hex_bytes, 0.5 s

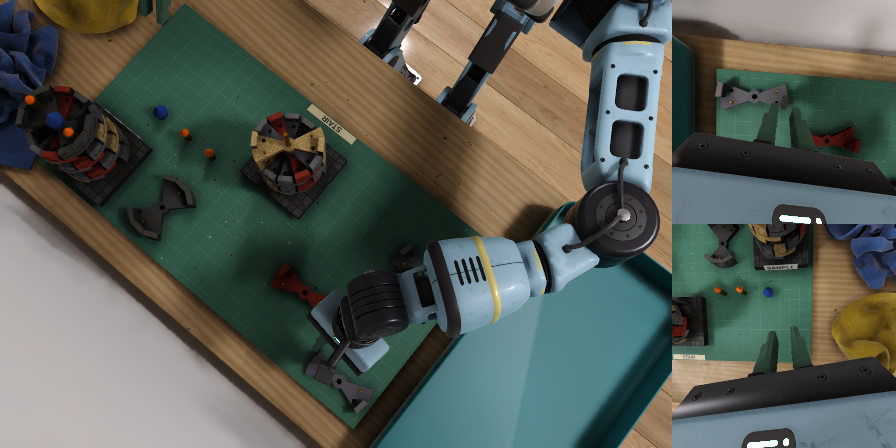R -285 918 502, -20 90 -38, -89 0 46, 18. L -21 1009 -14, -33 90 -29, -66 0 75, 18. Base. Camera 1080, -1 98 18, 100 1 0

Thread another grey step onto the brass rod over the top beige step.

800800800800800800D5F7E78129B1800800800D5F800800800
